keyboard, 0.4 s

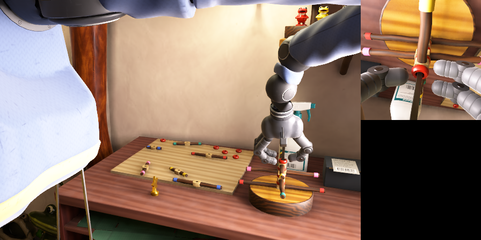R 308 385 938, 20 90 38, -95 8 29, 31, tips 0 -28 159, 15 26 160, -15 26 160. Base. Camera 524, 0 27 96, 100 0 0

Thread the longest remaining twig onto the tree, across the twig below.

> a11 r18 s24 e2
